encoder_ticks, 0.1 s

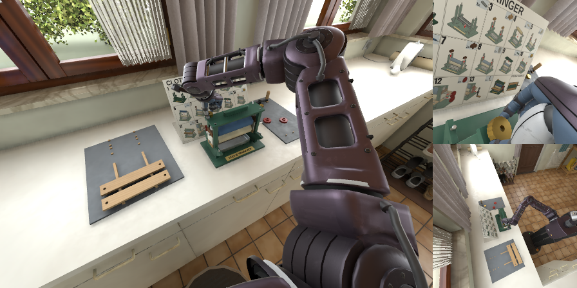R joints 119 37 -129 91 77 -78 106, 577 -252 207, 0 1 -100, 59 -81 -1, 11, tips 10 22 104, 14 55 105, 6 36 54, -8 33 50, -18 33 44. Torso joints 771. Base. Head -28 46. Camera 121 -41 560, 61 -32 -72, -47 -88 0
3407,2467,579,3085,2920,1160,3258,11,10,22,104,14,55,105,6,36,54,-8,33,50,-18,33,44,771,0,0,2048,1730,2572

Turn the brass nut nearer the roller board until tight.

3426,2385,504,3016,3020,1130,3371,0,11,23,104,14,54,104,5,36,54,-8,34,50,-18,33,45,772,0,0,2048,1730,2572
